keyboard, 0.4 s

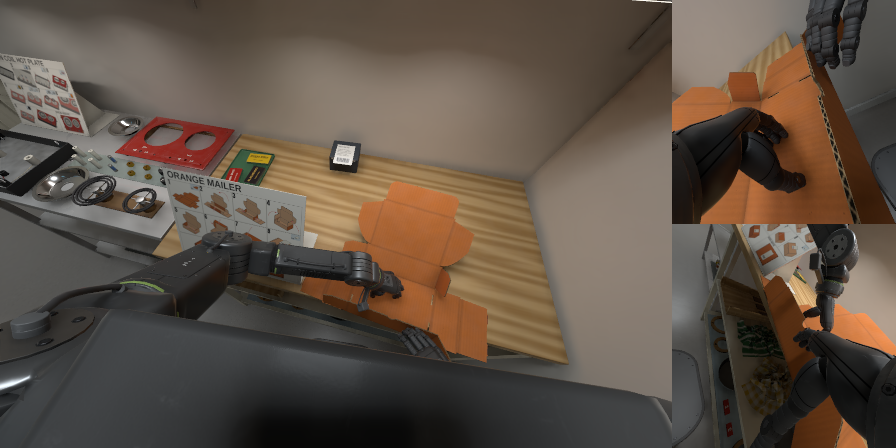R 204 667 5, -5 99 9, -47 -11 88, 81, tips 13 -31 89, 18 110 89, 3 110 91, -10 111 87, -25 103 72. L 146 691 180, -3 100 -4, -100 -3 -5, 52, tips 12 -7 104, 18 -71 105, 2 -72 104, -10 -72 102, -23 -74 92. Base. Head 8 58. Camera 1567, 0 85 53, 100 0 0

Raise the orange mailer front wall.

R> d11 f3 w18 k3 q1 l1 little 0 -1 2 L> z7 middle 1 1 0
